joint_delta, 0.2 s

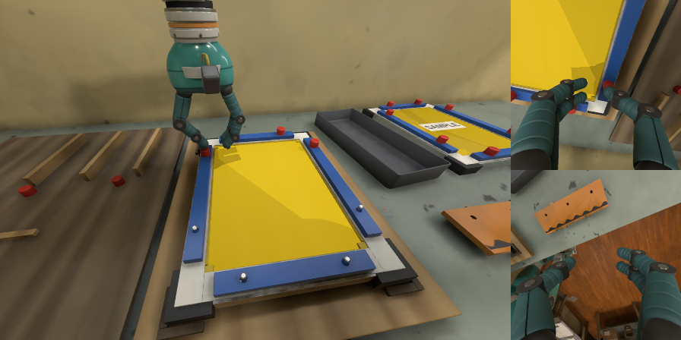R joints 87 108 -82 119 -77 79 -61, 333 -428 204, 0 0 -100, 1 -100 0, 60, tips 0 -39 145, 12 38 146, -12 38 146. L joints 71 49 -63 102 77 -91 6, 443 146 83, 0 0 -100, -51 86 0, 23, tips 0 20 144, 12 -20 147, -12 -21 146. Torso joints 484. Base. Head 12 41. Camera 189 17 248, 74 15 -66, 20 -98 0

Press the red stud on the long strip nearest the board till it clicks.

R502499502498501502500501t500500500i500500500m500500500 L487499493496487515494502t500501502i500500500m500499500 T499 B500500500 E500500
